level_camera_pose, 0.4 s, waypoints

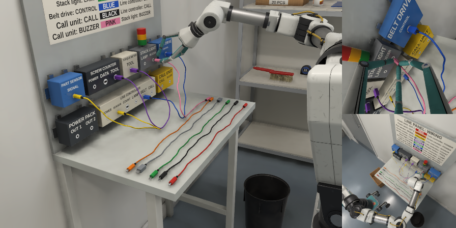R -52 379 1413, -67 62 39, 54 78 -32, 14, tips 0 -24 199, 7 3 197, -7 3 197. Base. Camera 584, -2 41 91, 100 4 0
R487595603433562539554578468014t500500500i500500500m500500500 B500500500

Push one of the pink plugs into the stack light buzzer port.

R486594604432562539554578469000i490497497m510498497
